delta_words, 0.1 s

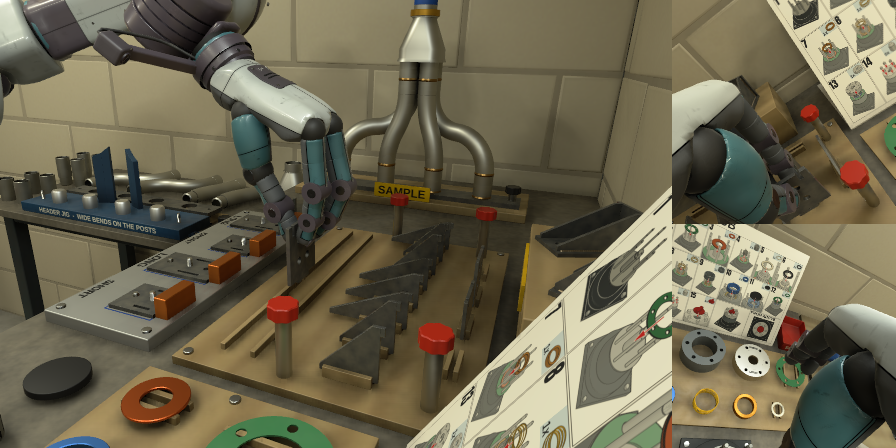R -342 -26 209, 0 100 0, 70 0 -71, 119, tips 21 -14 152, 30 130 154, 6 130 155. L -33 163 461, 14 99 -6, -91 15 39, 0, tips 22 -48 153, 30 -67 154, 5 -66 154. Base. Camera 295, 1 33 94, 100 -2 0

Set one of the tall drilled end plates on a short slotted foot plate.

R right 0 tipaway 0 L left 54 down 1 away 18 tipaway 1 tipleft 1t503478491i499515494m501508496 B500500500
